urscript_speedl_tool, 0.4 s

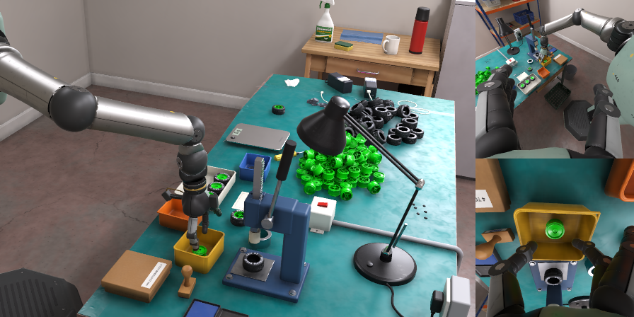R -66 912 1230, 9 100 -2, 26 0 97, 57, tips 0 -38 145, 23 102 129, 0 36 147, -23 102 129. L -438 372 1770, 36 49 -79, -92 7 -38, 126, tips 0 76 145, 23 -74 147, 0 -74 147, -23 -74 147. Camera 987, 2 48 88, 100 -4 0

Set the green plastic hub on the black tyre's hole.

speedl(in_tool([0.007, 0.000, 0.082, 0.00, 0.04, 0.00]), a=5) # right
rq_move(184) # right
set_thumb([0.000, 0.014, -0.002]) # right
set_index([0.000, -0.004, 0.003]) # right
set_middle([0.000, -0.030, -0.007]) # right
set_ring([0.000, -0.004, 0.003]) # right
speedl(in_tool([0.000, 0.000, 0.000, 0.00, 0.00, 0.00]), a=5) # left
rq_move(0) # left
set_thumb([0.000, 0.000, 0.000]) # left
set_index([0.000, 0.000, 0.000]) # left
set_middle([0.000, 0.000, 0.000]) # left
set_ring([0.000, 0.000, 0.000]) # left
